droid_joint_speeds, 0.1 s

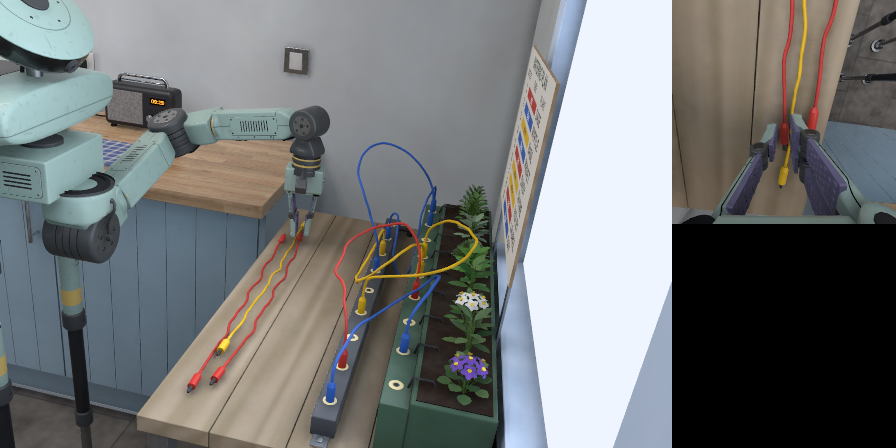R joints -87 108 73 101 68 103 67, 616 256 38, -1 0 -100, -100 -8 1, 16. Torso joints 573. Base. Camera 849 -1045 628, -11 91 -40, 98 16 10

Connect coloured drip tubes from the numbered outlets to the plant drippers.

[-0.02, -0.06, 0.05, 0.07, 0.07, -0.06, -0.01, 0.87, 0.000, 0.000, 0.000, 0.00]
